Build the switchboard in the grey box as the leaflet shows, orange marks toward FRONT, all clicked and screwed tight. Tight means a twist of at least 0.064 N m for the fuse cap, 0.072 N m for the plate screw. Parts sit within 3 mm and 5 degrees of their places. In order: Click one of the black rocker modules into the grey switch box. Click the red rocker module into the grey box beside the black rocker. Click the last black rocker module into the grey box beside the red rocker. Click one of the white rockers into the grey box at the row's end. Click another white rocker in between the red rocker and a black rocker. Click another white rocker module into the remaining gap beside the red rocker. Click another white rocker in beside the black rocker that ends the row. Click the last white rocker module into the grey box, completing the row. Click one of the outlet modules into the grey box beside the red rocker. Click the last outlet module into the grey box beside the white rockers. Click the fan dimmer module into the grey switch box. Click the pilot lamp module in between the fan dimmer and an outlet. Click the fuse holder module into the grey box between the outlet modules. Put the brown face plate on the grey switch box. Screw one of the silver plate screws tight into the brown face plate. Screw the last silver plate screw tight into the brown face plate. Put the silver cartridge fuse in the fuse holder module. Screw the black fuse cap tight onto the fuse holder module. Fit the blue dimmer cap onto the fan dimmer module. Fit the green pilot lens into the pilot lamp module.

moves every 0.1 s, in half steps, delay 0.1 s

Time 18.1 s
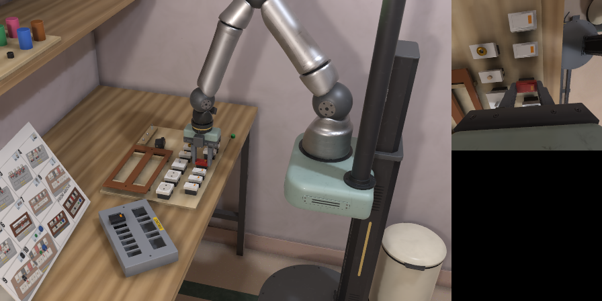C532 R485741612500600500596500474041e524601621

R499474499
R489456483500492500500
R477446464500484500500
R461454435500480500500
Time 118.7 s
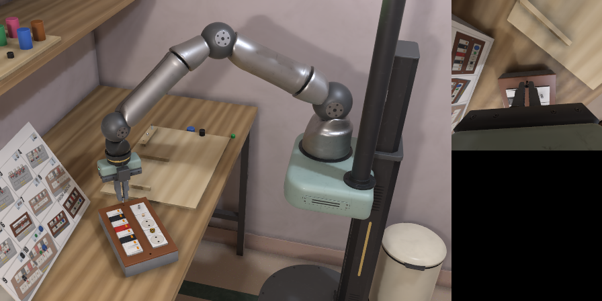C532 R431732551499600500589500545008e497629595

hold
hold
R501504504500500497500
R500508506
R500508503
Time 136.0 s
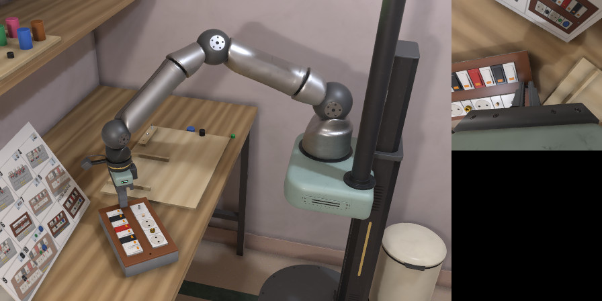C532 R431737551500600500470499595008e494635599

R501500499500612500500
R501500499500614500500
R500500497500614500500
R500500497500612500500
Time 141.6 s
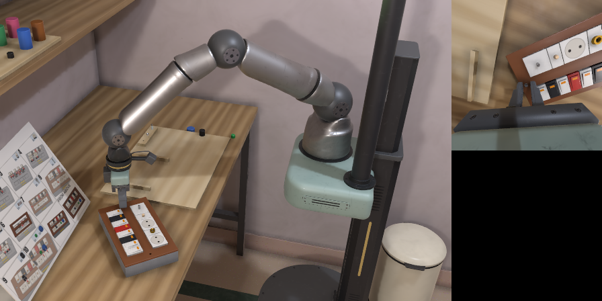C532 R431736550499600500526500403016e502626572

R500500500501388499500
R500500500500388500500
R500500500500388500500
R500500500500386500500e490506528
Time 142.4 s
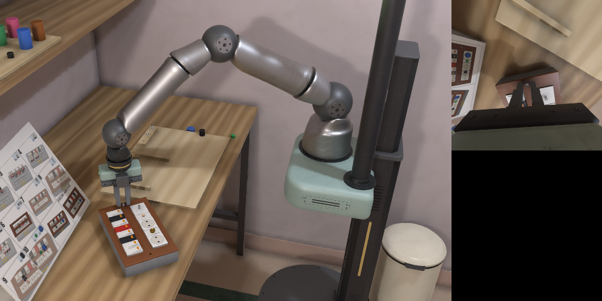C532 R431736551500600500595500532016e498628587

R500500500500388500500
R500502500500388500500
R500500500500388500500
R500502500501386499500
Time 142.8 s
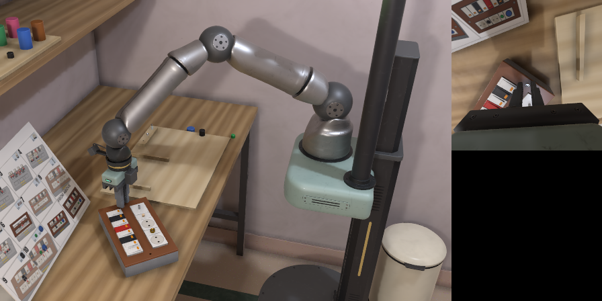C532 R431736551500600500528500596016e496631594

R500504500500386500500
R500506500500402500500
R500504500500432500500
R500502500500460500485
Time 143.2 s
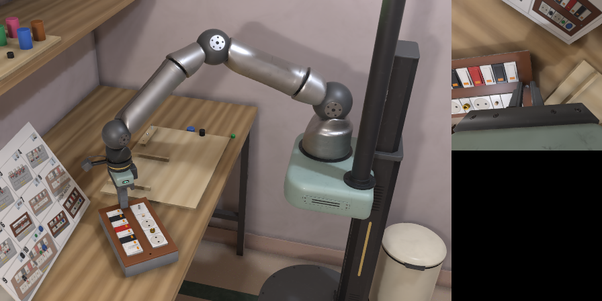C532 R431737551500600500452500588016e494635600

R501500501500484500500
hold
hold
R501500499499516499500
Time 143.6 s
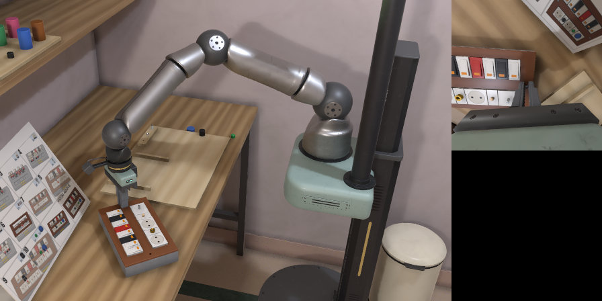C532 R431737551499600500442499581008e493636601

R501500499499544499500
R501500499500572500500
R501500499500596500500
R501500499500610500500
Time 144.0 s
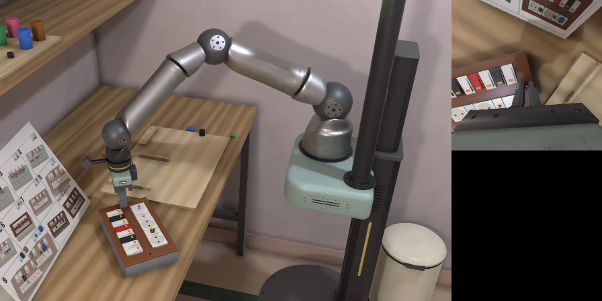C532 R431737551500600500470500595008e494635599

R501500499500614500500
R500500497500612500500
R502500496500614500500
R502500496500614500500
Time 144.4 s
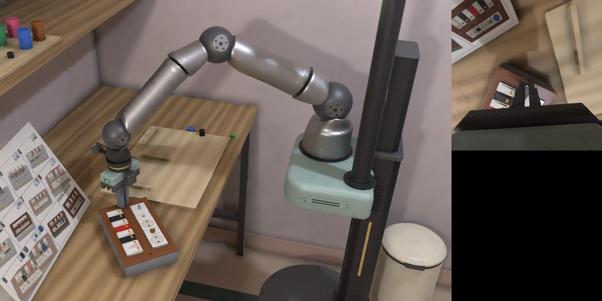C532 R431737551500600500560500580008e496631593

R502500496500614500500
R500500494500614500500
R500500494499614501500
R499500496499614501500
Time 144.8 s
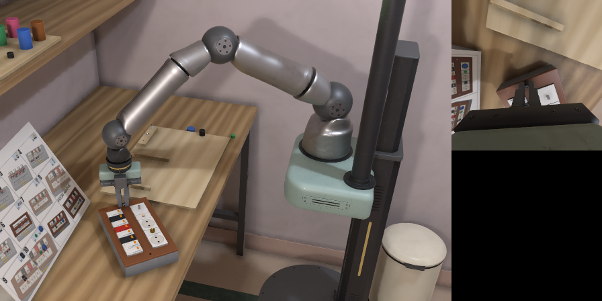C532 R431737551500600501600500506008e498628585

R499500496499614501500
R499500496499614501500
R497500494499614501500
R497500494499614501500
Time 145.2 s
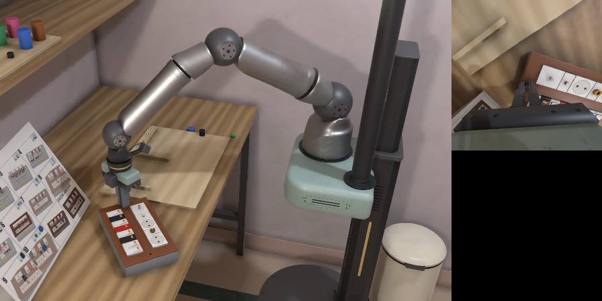C532 R431737551500600501569500428008e500627578

R496500496499614501500
R497500497499614501500
R497500497499614501500
R497500497501614501500
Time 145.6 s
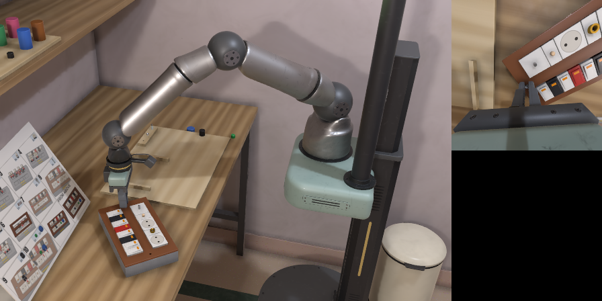C532 R432737551500600500490500401008e502626570

R496500498501614501500
R496500498499614501500
R497500500499614501500
R497500500501614501500
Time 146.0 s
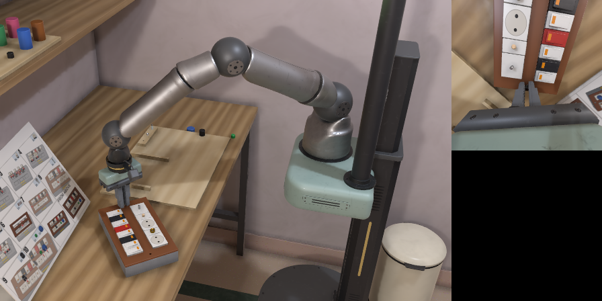C532 R431738551501600500417500444008e505627563

R497500500501614501500
R497500500501612501500
R500500500500612500500
R500500500500614500500
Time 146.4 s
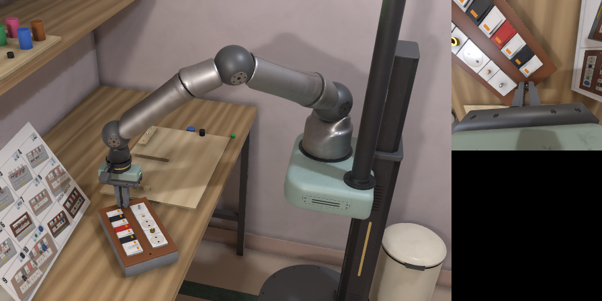C532 R431738551500600500404500526008e507630555

R500500500501614501500
R500500500501612501500e514520462
R500500500500612500500
R501500499500598500500
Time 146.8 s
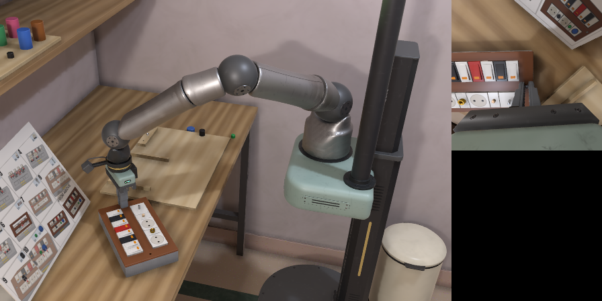C532 R431738551500600500458500591008e509633548

R501500499500570500500
R501500499500540500500
R501500499500516500500
hold
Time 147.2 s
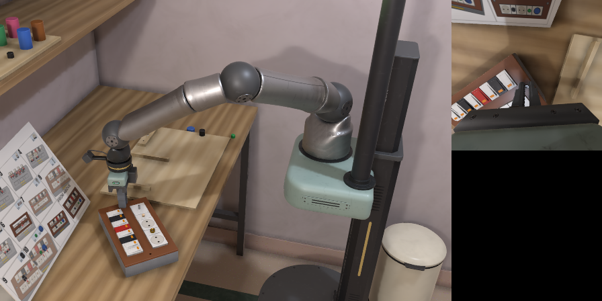C532 R431738551500600500503500600008e511636544

hold
R500500497500498500510
R500500497500498500507
R501498499500494500500
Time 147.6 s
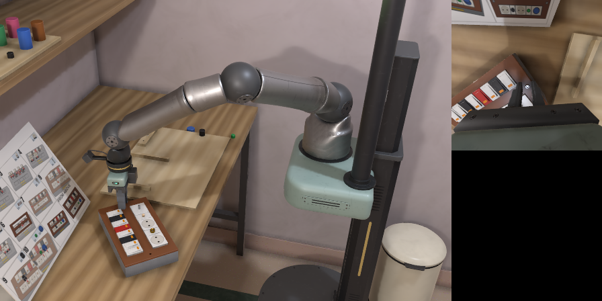C532 R431738551499600500504500600018e511636544

R501496499500470500500
R501494501501442499500
R501494501500414497500
R500496500499396499500
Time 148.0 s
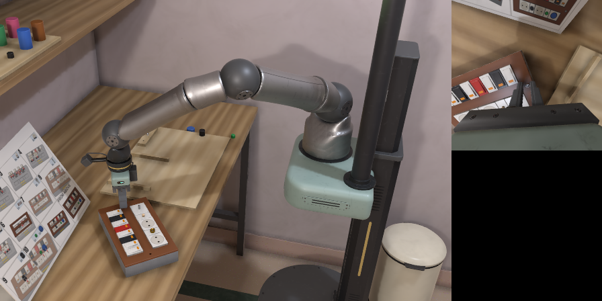C532 R431737550500600501481499598015e511635546

R499500501499390501500
R500500500500388500500
R500500500500386500500
R500500500500386500500
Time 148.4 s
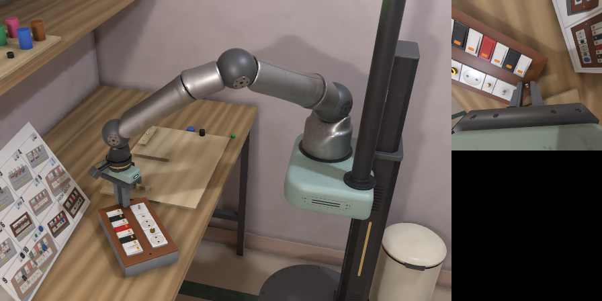C532 R431736551500600500410500543015e508631552

R500500500500388500500
R500500500500388500500e491492525
R500500500500388500500
R500500500500388500500
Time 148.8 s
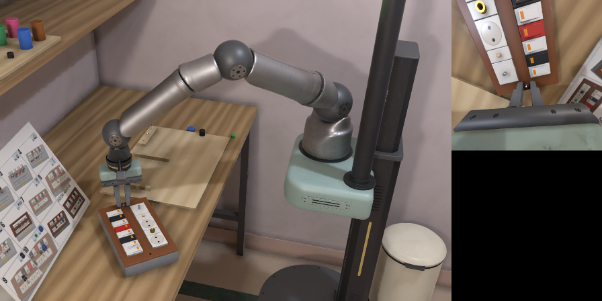C532 R431737551499600500409500459015e506628559

R499500501501386499500
R500500500501386499500
R501500499499388499500
R500500500499388499500
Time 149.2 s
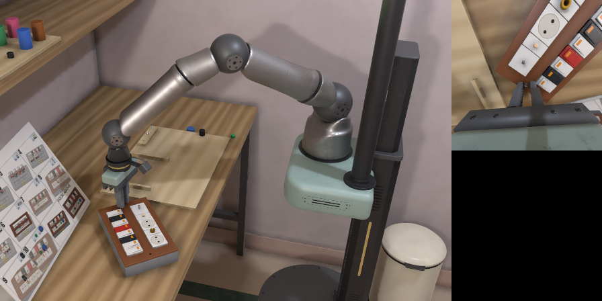C532 R431737551500600501463500407015e504626566

R499500501500388500500
R500500500500388500500
R500498500500388500500
R500500500500388500500
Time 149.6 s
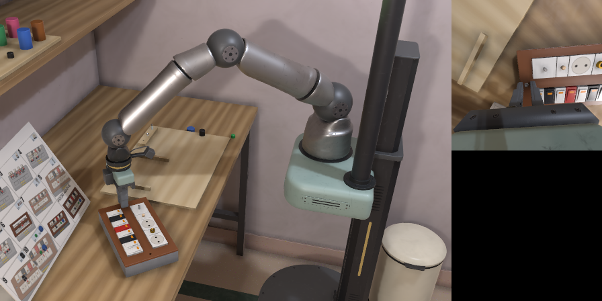C532 R431736551500600500556500417015e502626574

R500500500500386500500
R500500500500386500500
R500500500500388500500
R501502499500388500500
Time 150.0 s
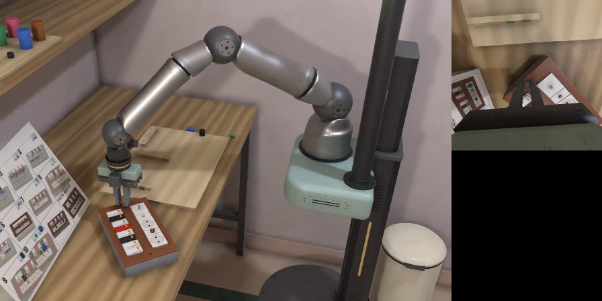C532 R431736551500600500599500489015e499627582

R500500500500388500500
R500500500500388500500
R500500500500388500500
R500502500500388500500
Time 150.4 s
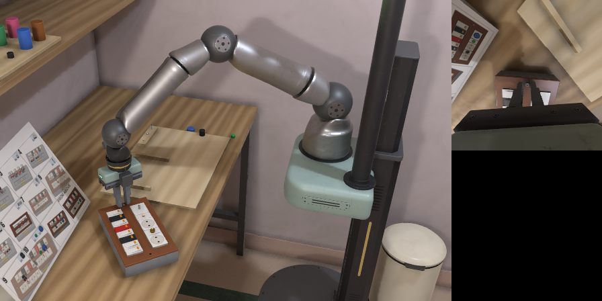C532 R431736551500600500580500560015e497629589

R500500500500388500500
R500500500500388500500
R500504500500388500500
R500506500500392500500
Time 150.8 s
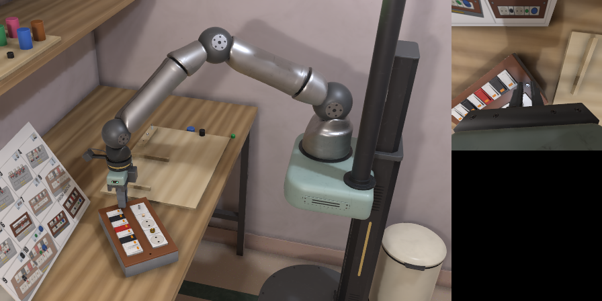C532 R431736551500600500495500600015e495633596

R500506500500416500500
R500502500500444500485
R500502500500472500500
hold
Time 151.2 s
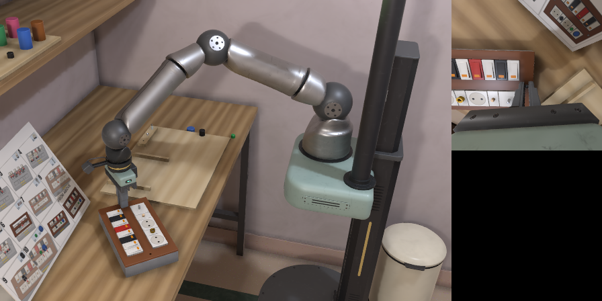C532 R431737551500600500443500582008e493636601

hold
R501502499500506500500
R501502499500530500500
R501502499499558499500
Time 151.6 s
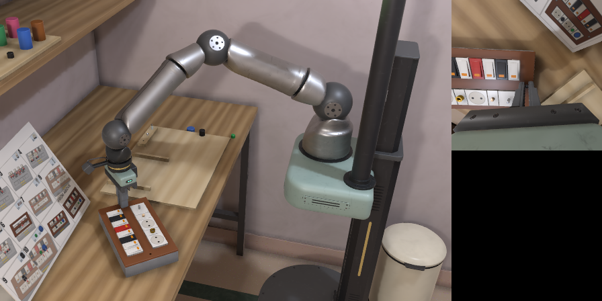C532 R431737551499600500446499584008e493636601

R501502499499584499500
R501502499500604500500
R501502499500612500500
R501502499500614500500
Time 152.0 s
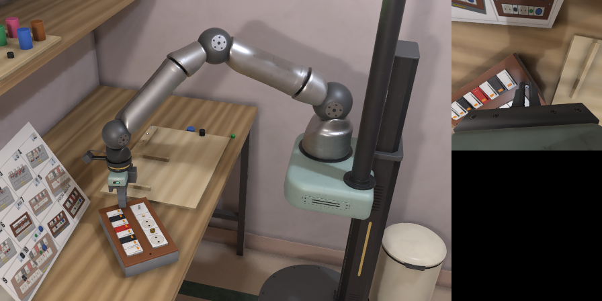C532 R431737551500600500510500599008e495633597

R502502496500614500500
R502502496500614500500
R502502496500614500500
R502502496499614499500
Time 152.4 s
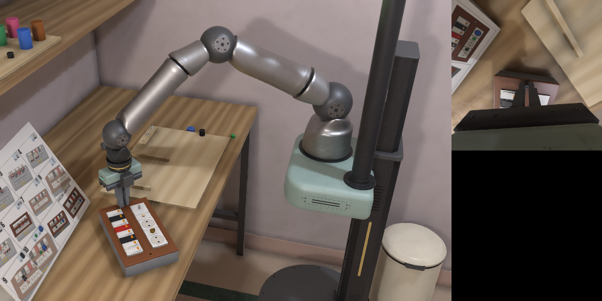C532 R431737551500600501583500556008e497630590

R500502494499614499500
R500502494500614500500
R499502496499614501500
R499502496499614501500
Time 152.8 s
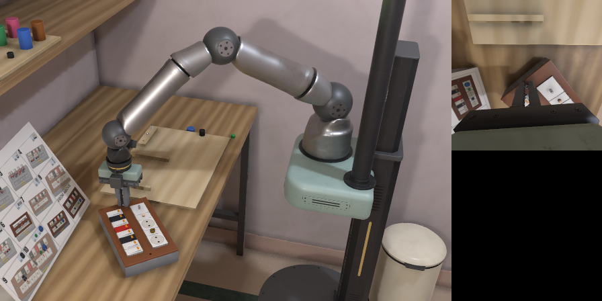C532 R431737551500600501597500474008e499628583

R497502494499616501500
R497502494500614500500
R496502496500614500500
R496502496500614503500
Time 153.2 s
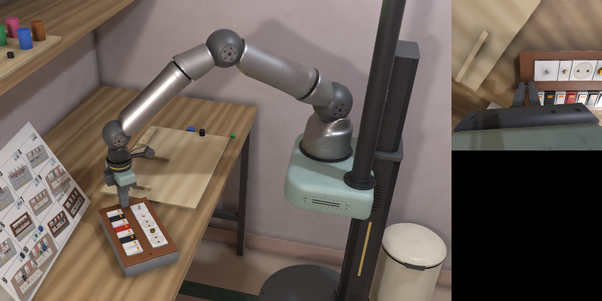C532 R432737551501600500543500410008e501627575

R497502497500614503500
R497502497500614503500
R496502498499616501500
R496502498500616500500
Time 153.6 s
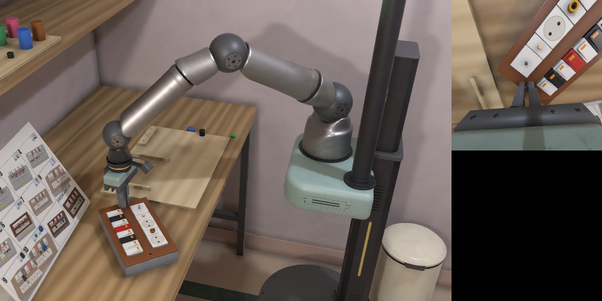C532 R432737551500600500459500409008e503627567

R496502498500614500500
R497502500501614501500
R497502500501614501500e514512457
R497502500501614501500
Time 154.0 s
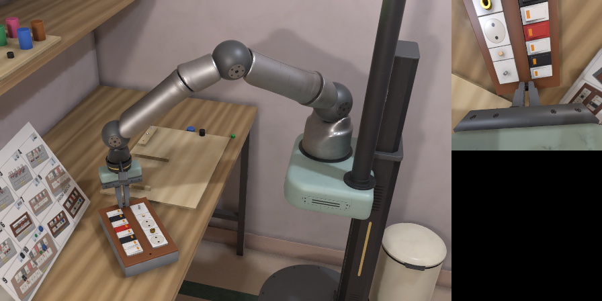C532 R431737551501600500404501473008e505628560

R499502501501614501500
R499502501501614501500
R500502500501614501500
R500502500500614500500
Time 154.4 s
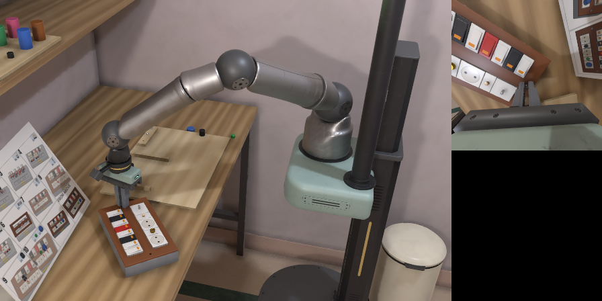C532 R431737551500600500417500555008e508631552

R500502500500616500500
R500502500500610500500
R501502499500584500500
R501502499500556500500
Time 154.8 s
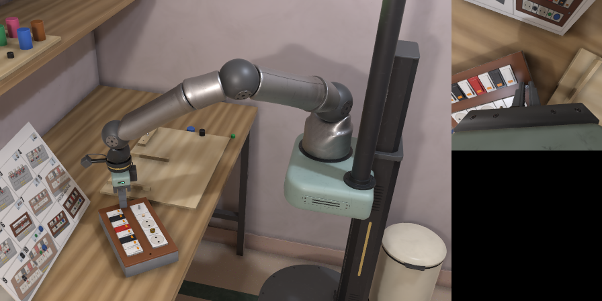C532 R431738551500600500477500597008e510635546

R500500497500530500500
hold
hold
R500500497500498500510
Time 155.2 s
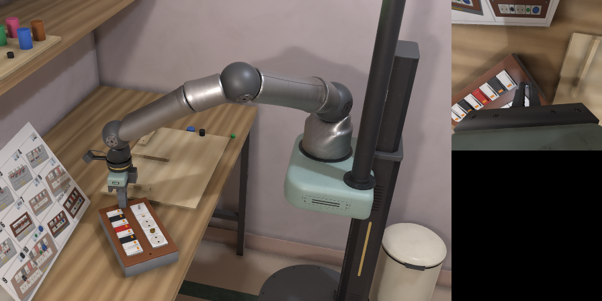C532 R431738551500600500504500600008e511636544

R500500497500498500508
hold
hold
hold
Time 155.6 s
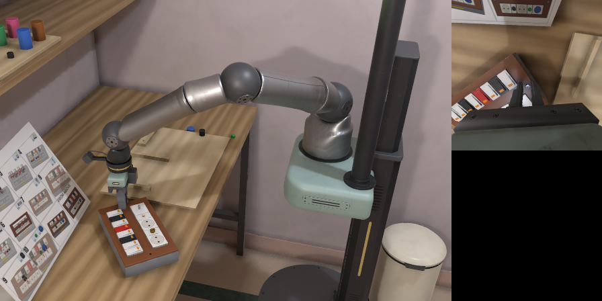C532 R431738550500600500503500600016e511636544

R499490501
R500478506500496500500
R502470534500474500500
R502472567500450500500
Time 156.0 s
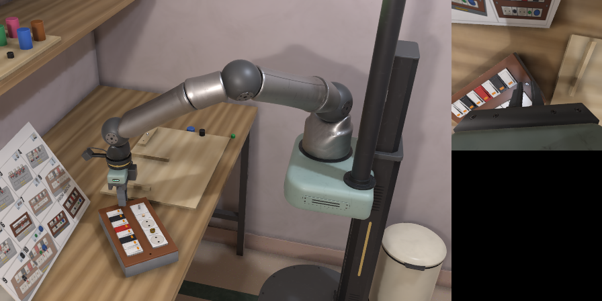C532 R431734552500600500499500600016e511635544

R502482599500442500500
R503492618500442500506
R502496626500436500500
R504498625500426500500e477478576
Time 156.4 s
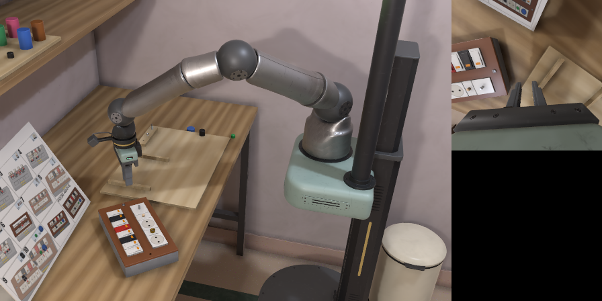C532 R432731571500600500462500592022e509627556

R505500623500418500500
R504500625500414500500
R504500628501412499500
R502498626500412500500
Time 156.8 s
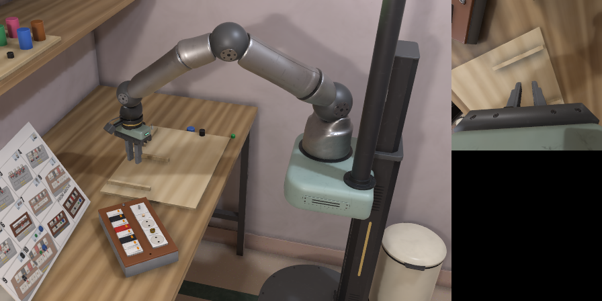C532 R433731599499600500416500554022e504622575

R502498623500412500500
R504500625500416500500
R504502625500422500500
R502502626500430500500
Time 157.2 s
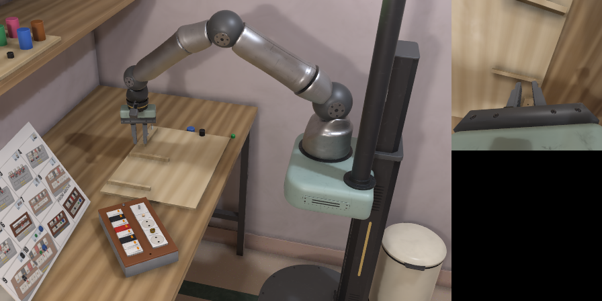C532 R433731630500600500401500483022e502621596

R504506622501436499500
R503512609500442500500
R503520579500450500500
R502524550500458500500
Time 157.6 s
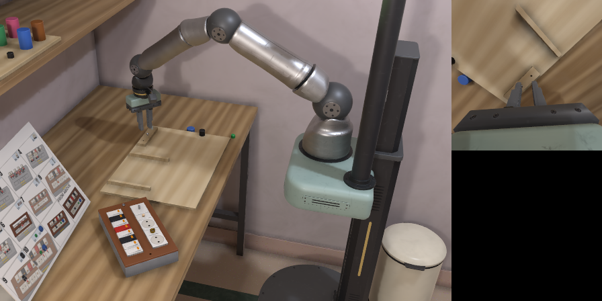C532 R434733655500600500420500440022e501625616

R499516520501474501500
R498506507
R500500500
hold
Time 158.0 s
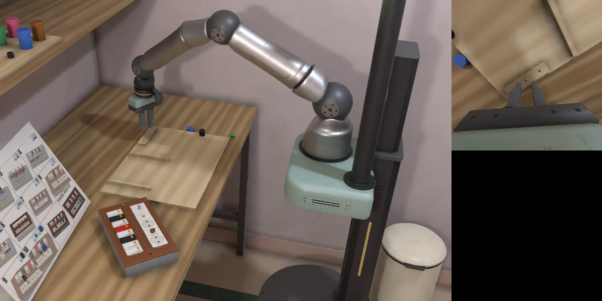C532 R434736660500600500430500428022e501629622

hold
R500512500
R500526500499500499500
R503530500
R503526500
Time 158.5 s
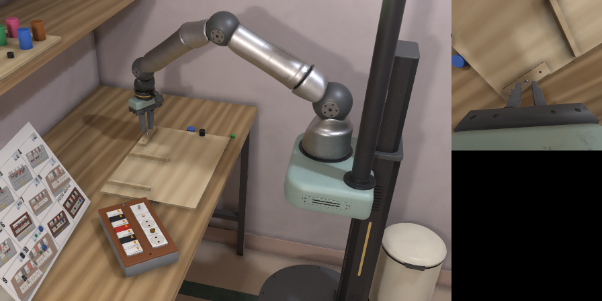C532 R434737660500600500430500428022e500630622

R500516500
R500506500500500500479
hold
hold
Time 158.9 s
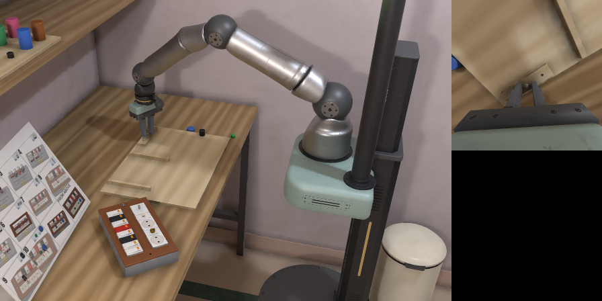C532 R434742660500600500430500428016e499632623

hold
R500498500
R500482500
R500466497500496500500
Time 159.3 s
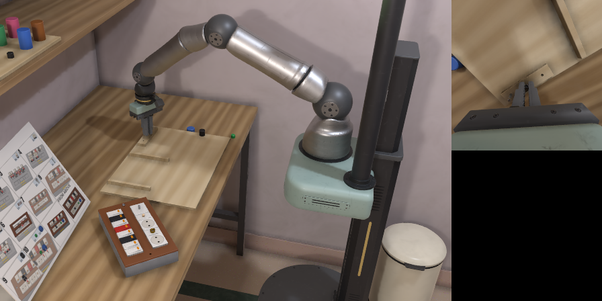C532 R435742660500600500430500428008e499632623

R504450477500480500500
R506446451500462500500
R510458417500452500500
R514474392501450499500
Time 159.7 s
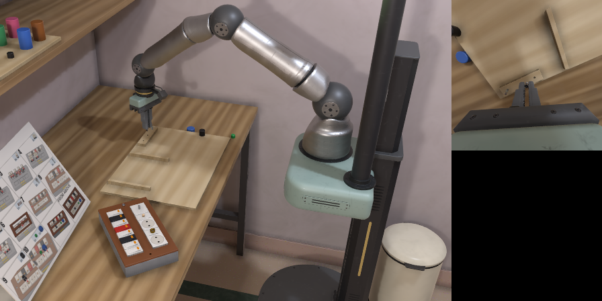C532 R436731652500600500446500416008e503624620

R517488380501450499500
R517496378500448500500
R517500378499442499500
R517500378499438499500
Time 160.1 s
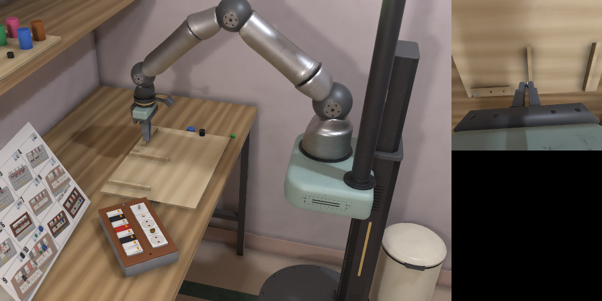C532 R439729625500600500484500401008e507614609

R517500378500436500500
R517500378500434500500
R517500378500434500500
R517502378499432499500e505494455
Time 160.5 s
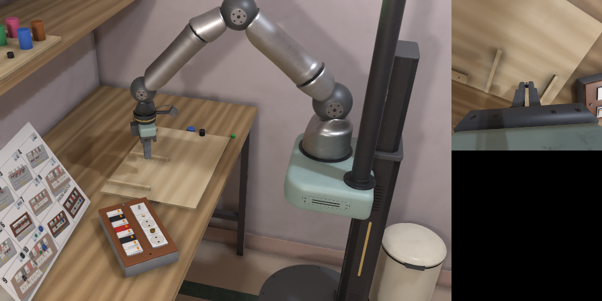C532 R443729602500600500527501404008e510610600

R517500378499432499500e505498455
R517500378500432500500e503500459
R516500379500432500500
R516500379500432500500
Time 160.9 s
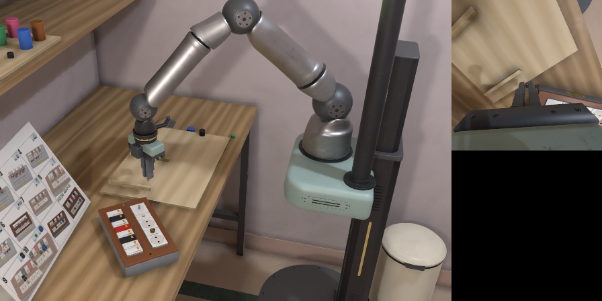C532 R447729571500600500576500435008e511609590

R517500378500434500500
R517500378499436501500
R517502378499438501500
R517500378500440500500
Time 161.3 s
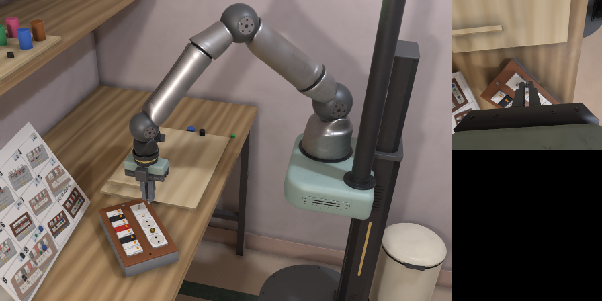C532 R451729544499600500598501481008e510612581

R517500378500446500500
R516502379499454499500
R516506382499458499500
R514510392500460500500
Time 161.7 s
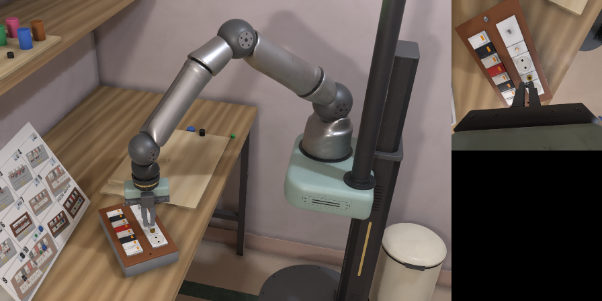C532 R454729517500600500598500521008e508618570

R512516421499464501500
R508520452499470501500
R502512479499482501500
R502504493
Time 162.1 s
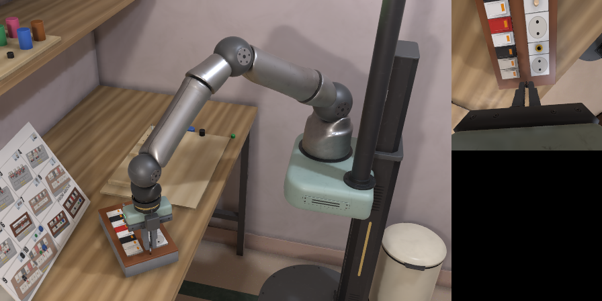C532 R457733501500600500589500545008e507626561

hold
hold
R499502501501500499500
R497504503
R499508501
